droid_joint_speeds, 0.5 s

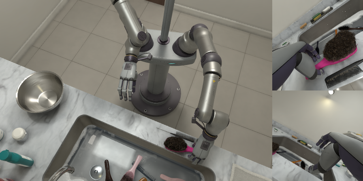R joints -28 13 115 58 -38 -55, 559 -132 467, 64 10 -76, 77 -13 62, 80, tips 17 3 136, 27 100 138, 6 99 138, -16 100 134. L joints -6 59 40 -14 49 -4, 747 211 292, -5 -6 -100, -98 20 4, 41, tips 17 -23 137, 25 -81 138, 6 -79 136, -15 -82 134. Camera 982 -35 1371, -44 -7 -90, -15 99 -1

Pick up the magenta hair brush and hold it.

[0.00, 0.00, 0.00, 0.00, 0.00, 0.00, 0.25, 0.000, 0.000, 0.000, 0.000, 0.000, 0.000, 0.000, 0.000, 0.000, 0.000, 0.000, 0.000, 0.00, 0.00, -0.01, 0.00, 0.01, 0.00, 0.86, 0.000, -0.029, 0.000, -0.003, 0.031, 0.000, 0.000, 0.029, -0.002, 0.003, 0.031, 0.000]
